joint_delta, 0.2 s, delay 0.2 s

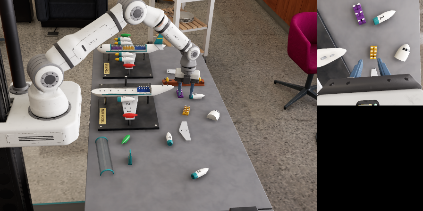R joints -22 55 79 0 46 125, 654 242 105, -1 0 -100, 97 -23 -1, 44. Torso joints 592. Base. Camera 288 -1293 1073, 13 82 -55, 99 -12 5

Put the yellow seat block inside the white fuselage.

R508577453501465555500
